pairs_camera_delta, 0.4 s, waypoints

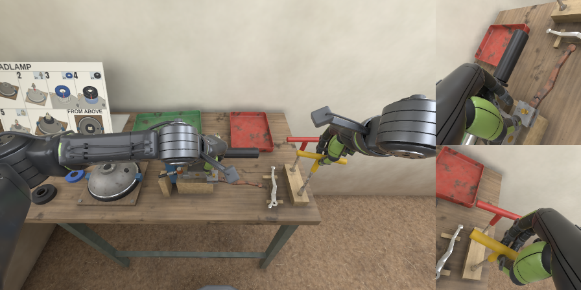R 250 33 473, -8 67 74, 29 -70 66, 8, tips 17 39 122, 23 62 123, 4 62 122, -10 40 66, -21 39 59. L -14 64 552, -8 63 77, -56 61 -56, 8, tips 15 -31 125, 15 -63 125, 6 -44 74, -10 -40 66, -22 -39 59. Base. Head 0 47. Camera 1355, 0 -68 -73

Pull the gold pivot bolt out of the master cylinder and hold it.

R: position x=+0 y=+7 z=+7 rotation rx=+0.1 ry=+0.0 rz=+0.0 grip=-8 thumb thumb_x=+0 thumb_y=+13 thumb_z=-5 index index_x=-1 index_y=-8 index_z=-3 middle middle_x=+0 middle_y=-6 middle_z=-2 ring ring_x=+0 ring_y=+0 ring_z=+0 little little_x=+0 little_y=+0 little_z=+0 | L: position x=+0 y=+0 z=+0 thumb thumb_x=+0 thumb_y=+0 thumb_z=+0 index index_x=+0 index_y=-1 index_z=+0 middle middle_x=+0 middle_y=+0 middle_z=+0 ring ring_x=+0 ring_y=+0 ring_z=+0 little little_x=+0 little_y=+0 little_z=+0 | base forward=+0 left=+0 turn_left=+0.0
